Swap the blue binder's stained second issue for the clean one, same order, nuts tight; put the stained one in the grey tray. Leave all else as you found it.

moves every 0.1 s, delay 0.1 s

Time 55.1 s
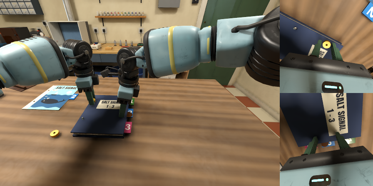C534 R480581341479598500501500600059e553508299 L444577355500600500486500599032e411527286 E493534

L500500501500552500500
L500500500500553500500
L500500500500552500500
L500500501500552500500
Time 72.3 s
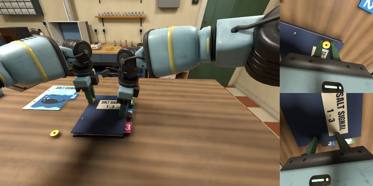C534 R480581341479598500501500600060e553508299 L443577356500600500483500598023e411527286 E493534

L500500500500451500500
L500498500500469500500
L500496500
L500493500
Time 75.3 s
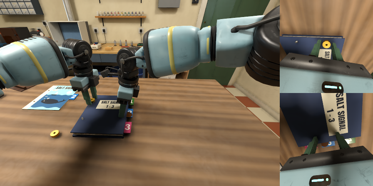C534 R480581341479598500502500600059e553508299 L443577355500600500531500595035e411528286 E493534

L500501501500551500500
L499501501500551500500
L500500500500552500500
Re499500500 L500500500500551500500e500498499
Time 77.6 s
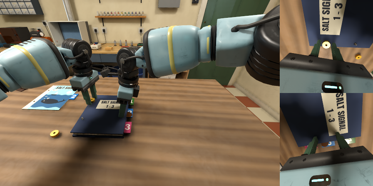C534 R480581341479598500502500600059e553508298 L443577355500600500479500402035e410531287 E493534

hold
hold
hold
hold
L500500500500487500500
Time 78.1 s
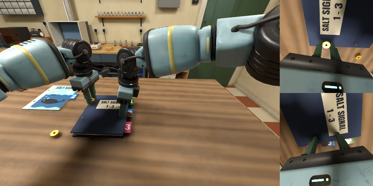C534 R480581341479598500502500600059e553508298 L443577355500600500479500402025e410531287 E493534

L500500500500465500500
L500500500500450500500
L500500500500445500500e501495500
L500500500500444500500
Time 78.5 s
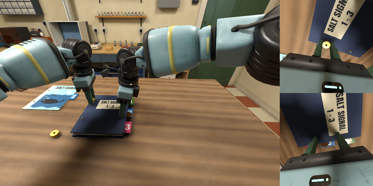C534 R480581341479598500502500600059e553508298 L443577355500600500533500405024e410530286 E493534

L500500500501444500500
L500500500501444500500
L500500500500444500500
L500500500500444500500
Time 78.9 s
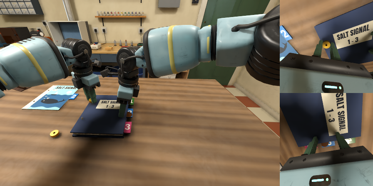C534 R480581341479598500502500600059e553507298 L443576355500600500592500461024e410529286 E493534

L500500500500444500500
L500500500500444500500
L500500500500444500500
L500500500501444500500e500494499
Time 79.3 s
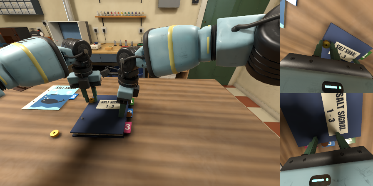C534 R480581341479598500502500600059e553507298 L443576355500600500591500542024e411529286 E493534

L500500500501444500500
L500500500500444500500
L500500500500444500500
L500500500500444500500
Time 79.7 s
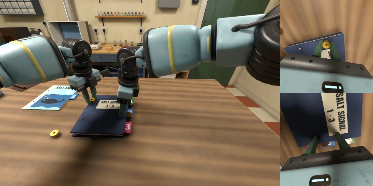C534 R480581341479598500502500600059e553507298 L443576355500600500539500592024e411527286 E493534

L500500500500444500500
L500500500500444500500
L500500500500444500500
L500499500501457500500
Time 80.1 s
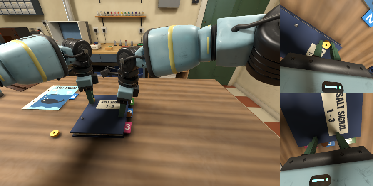C534 R480581341479598500502500600059e553507298 L443576355500600500448500586024e411526286 E493534

L500498500500479500500
L500495500
L500493501500499500500
L500492501
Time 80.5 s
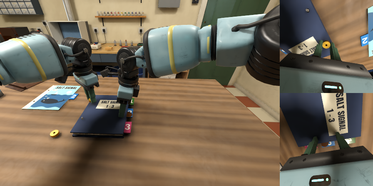C534 R480581341479598500502500600059e553507298 L443575355500600500426500567024e412525286 E493534

L500494500
L500496500
hold
hold
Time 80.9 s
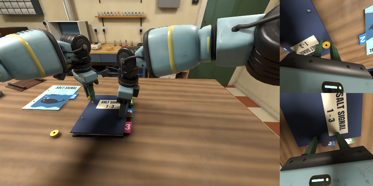C534 R480581341479598500502500600059e553507298 L443572355500600500426500567024e412524285 E493534

hold
L495500495500504500500
L489500489500507500500
L480500481500512500500
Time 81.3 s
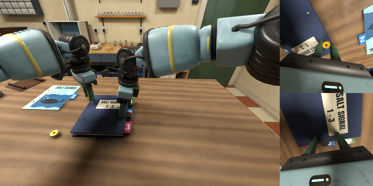C534 R480581341479598500502500600059e553507298 L441572354500600500428500570024e410524285 E493534

L474500475499517500500
L470500471499519500500e460495477
L470501471499519500500
L474504474499516500500
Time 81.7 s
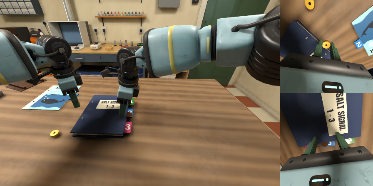C534 R480581341479598500502500600059e553508298 L429573342500600500451499587024e391522275 E493534

L479510480499513500500
L488517488500508500500
L495521495
L499520499
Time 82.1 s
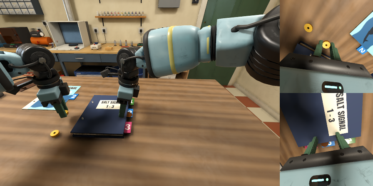C534 R480581341479598500502500600059e553508298 L423579336500600500462499593024e383526270 E493534

L501516500
L501510501
L500505501
hold
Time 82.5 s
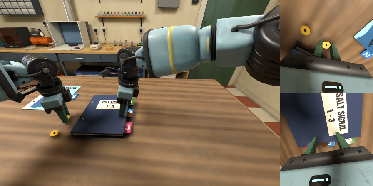C534 R480581341479598500502500600059e553508298 L423584336500600500462500592024e383528270 E493534

hold
hold
R501499500 L500500500500500500513
R501495500500498500500
R501490500500492499500
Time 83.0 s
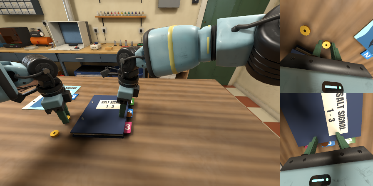C534 R480580341479598500501500600059e553507298 L423584336500600500462500592035e383528270 E493534

R502487499501484498500
R503491498501471498500
R505496498501460497500
R506499498501455497500
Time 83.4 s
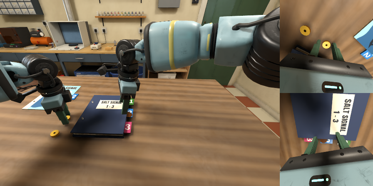C534 R482576341482598494469500595059e553509299 L423584336500600500462499592037e383528270 E493534

R506500498502453497500
R506500499503452497500 L500497500
R506500500503451498500 L500493500
R506501500503451498500 L500486500
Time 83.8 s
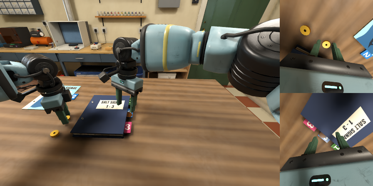C534 R484576340493599488415500552059e550514301 L423583336500600500462499592037e383528270 E493534

R506501500504451499500 L501481501500502500500
R506501500504451499500 L507480505500507500500
R506500500504452500500 L513483509499513500500
R505500501503452501500e505499500 L520489514499521500500
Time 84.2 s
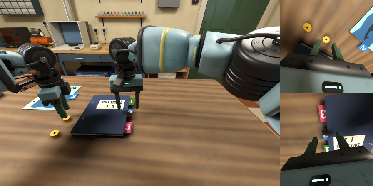C534 R487576340502600492404500473059e550517302 L426575338500600500472500596037e386524272 E493534

R505500501503452501500 L525495517500526500540
R505500501503451501500 L522499515500523500540
R504500501503452502500 L515500510500516500540
R503500501502454503500 L507500505500508500540
